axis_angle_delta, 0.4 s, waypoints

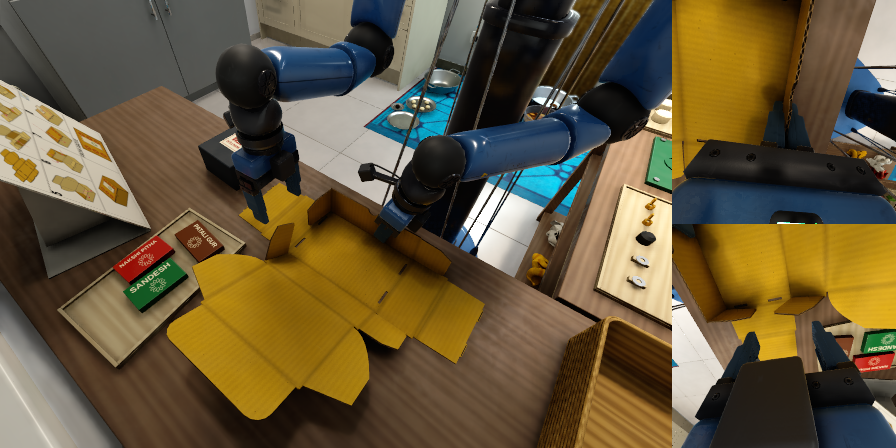R 480 -186 883, 0 8 -100, 100 0 0, 75. L 355 -22 791, 1 -26 -97, -100 0 -1, 7. Base. Camera 736 127 1308, -51 -36 -78, -60 80 2

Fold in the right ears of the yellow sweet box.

right position: 1.8 0.5 -3.6; rotation: -0.98 0.10 -0.17 0.4
left position: 0.1 -1.9 -0.5; rotation: -0.36 0.62 -0.70 0.7; gripper: 0.1
base: 0.0 0.0 0.0
